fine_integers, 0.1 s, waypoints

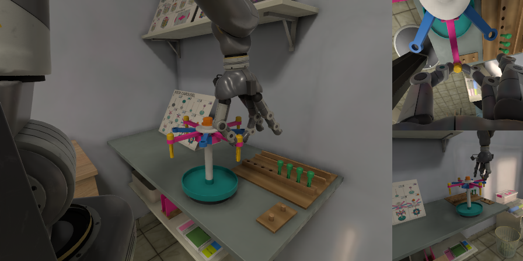R 319 -359 247, 2 -7 -100, 29 -95 7, 14, tips 0 -19 175, 30 95 176, 0 17 177, -30 106 172. Base. Camera -177 -198 444, 94 -9 -33, -11 -99 -4
31872,-35946,24688,30347,4547,89,1360,0,-1944,17487,3034,9516,17618,0,1746,17734,-3034,10601,17162,0,0,0

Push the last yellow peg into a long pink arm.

31861,-35976,24717,30414,4632,122,0,0,-642,16986,3034,9479,17634,0,-307,16833,-3034,10753,17091,30,-3,-10
